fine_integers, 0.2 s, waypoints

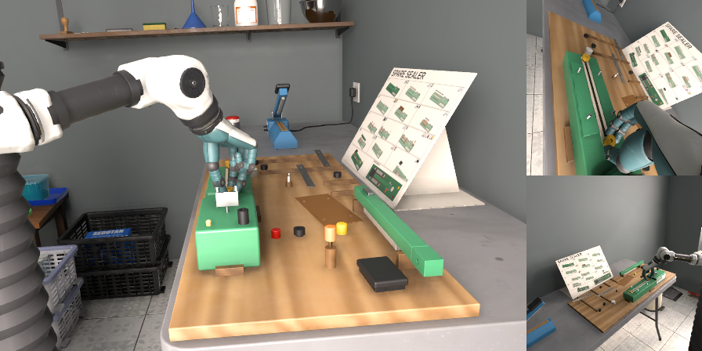R 434 -340 88, 0 0 -100, 98 20 0, 10, tips 15 34 124, 24 61 125, 6 58 125, -9 40 60, -21 40 55. Base. Camera 29 -969 315, 59 76 -27, 78 -62 -5
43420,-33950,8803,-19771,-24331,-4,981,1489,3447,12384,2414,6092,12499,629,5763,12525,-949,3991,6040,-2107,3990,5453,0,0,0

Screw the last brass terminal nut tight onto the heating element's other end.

43416,-33831,8790,-24792,-19301,37,0,1883,6354,11078,2113,4721,12010,533,4298,11734,-957,4003,5906,-2107,4090,5253,1,-3,-3
